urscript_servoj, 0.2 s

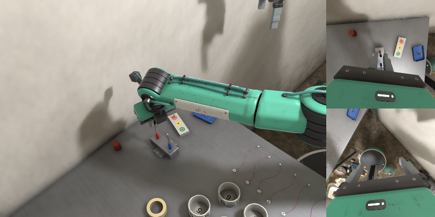R joints -27 133 43 124 -54 76 -125, 436 -249 299, 0 0 -100, 0 -100 0, 110. L joints 91 -4 -99 27 109 -72 -38, 826 -26 122, 12 -28 -95, -92 -39 0, 16. Torso joints 640. Camera 764 568 818, 3 -68 -73, -99 7 -11
servoj([-0.4649, 2.3157, 0.7569, 2.1629, -0.9431, 1.3334, -2.1816]) # right
rq_move(0) # right
servoj([1.5839, -0.0629, -1.7223, 0.4773, 1.8978, -1.2607, -0.6650]) # left
rq_move(219) # left
set_torso([0.640])

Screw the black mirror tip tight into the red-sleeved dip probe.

servoj([-0.4652, 2.3146, 0.7559, 2.1647, -0.9448, 1.3318, -2.1807]) # right
servoj([1.6247, -0.0166, -1.8173, 0.6340, 1.8716, -1.1660, -0.2425]) # left
set_torso([0.641])
